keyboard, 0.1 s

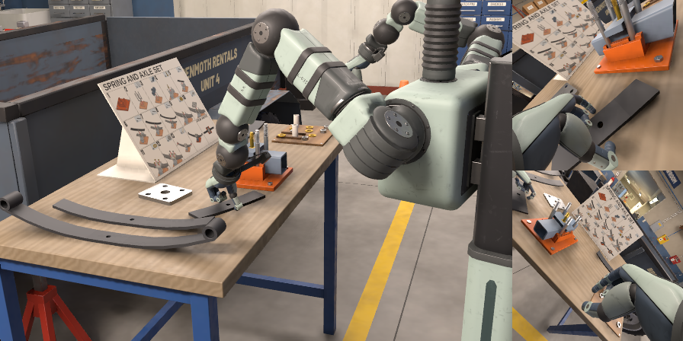R 246 397 1706, -1 100 -1, -94 0 35, 10, tips 12 23 105, 12 56 106, 6 36 62, -9 34 55. L -84 584 1379, 18 97 14, 63 -1 -77, 36, tips 12 -6 94, 12 -73 95, 5 -36 60, -8 -34 53. Base. Camera 1388, -1 34 94, 100 3 0

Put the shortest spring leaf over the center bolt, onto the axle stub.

L> r6 w1 x1 index 1 1 0
